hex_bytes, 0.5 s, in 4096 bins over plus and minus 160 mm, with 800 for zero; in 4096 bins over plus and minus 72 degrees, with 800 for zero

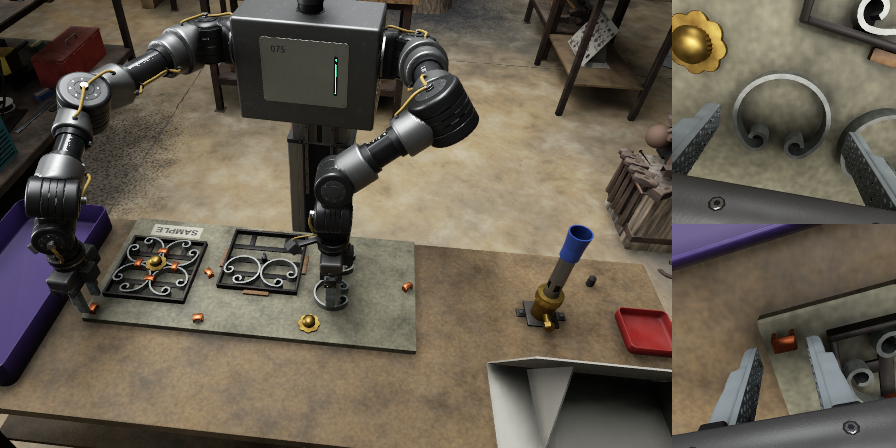R -520 879 686, 0 100 0, 14 0 99, 38. L 9 875 738, 0 100 0, 5 0 100, 101. Base. Camera 1798, 2 68 73, 100 -2 0

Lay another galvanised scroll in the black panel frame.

800800800800800800A8780B7F88AB7FF80080F1E2800800800
